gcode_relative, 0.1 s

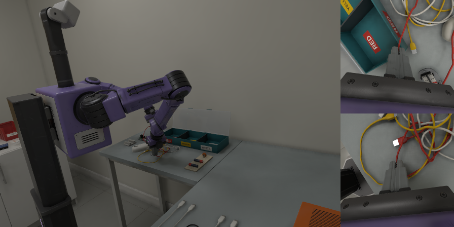R 420 -8 37, 8 44 -89, 99 -17 0, 2. L 590 161 84, 18 -30 -94, -79 52 -31, 2. Base. Camera -226 -1012 573, 59 76 -26, 76 -64 -12

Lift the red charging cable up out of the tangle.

T1 G91 G1 X0.0 Y0.0 Z0.0 A0.0 B0.0 C0.0 S0.0
T2 G91 G1 X0.7 Y2.0 Z0.1 A0.0 B0.0 C0.0 S0.1
